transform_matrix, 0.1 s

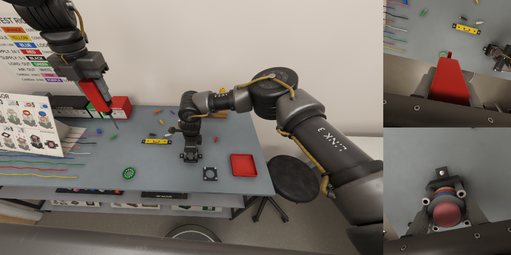R 491 36 913, 0 0 -100, 100 4 0, 56. L 460 311 1246, -1 0 -100, 4 -100 0, 42. Base. Camera 128 6 1518, 64 5 -76, 7 -100 0
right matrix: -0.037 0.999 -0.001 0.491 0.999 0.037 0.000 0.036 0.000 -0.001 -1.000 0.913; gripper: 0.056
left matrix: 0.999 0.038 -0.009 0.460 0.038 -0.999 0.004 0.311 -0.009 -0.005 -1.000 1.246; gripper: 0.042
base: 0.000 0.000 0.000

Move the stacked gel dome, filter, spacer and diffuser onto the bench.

right matrix: -0.037 0.999 0.000 0.490 0.999 0.037 0.001 0.036 0.001 0.000 -1.000 0.913; gripper: 0.050
left matrix: 0.999 0.038 -0.009 0.460 0.038 -0.999 0.005 0.311 -0.008 -0.005 -1.000 1.248; gripper: 0.032
